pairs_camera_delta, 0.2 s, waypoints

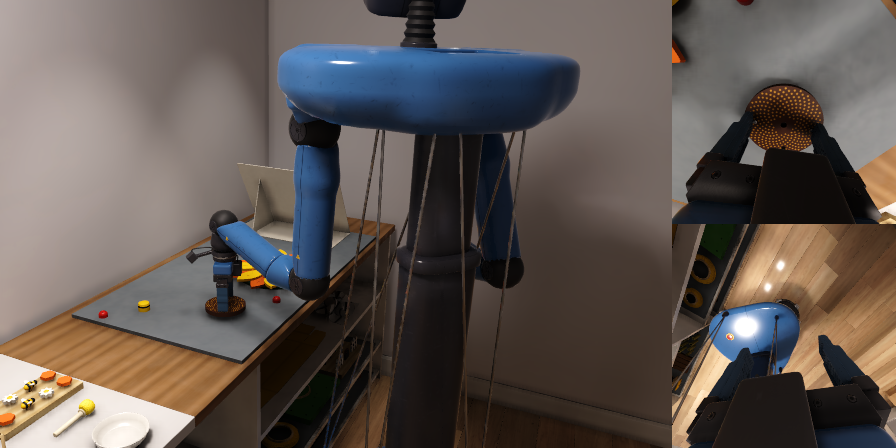R 266 223 1748, -4 95 32, 92 -10 39, 94. L -309 211 1624, -4 95 32, 3 32 -95, 84. Base. Camera 1527, 4 -95 -32

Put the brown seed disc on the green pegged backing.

R: position x=+0 y=+0 z=+0 | L: position x=+9 y=-20 z=+14 rotation rx=-0.1 ry=+1.9 rz=+0.6 grip=-10 | base forward=+0 left=+0 turn_left=+0.0
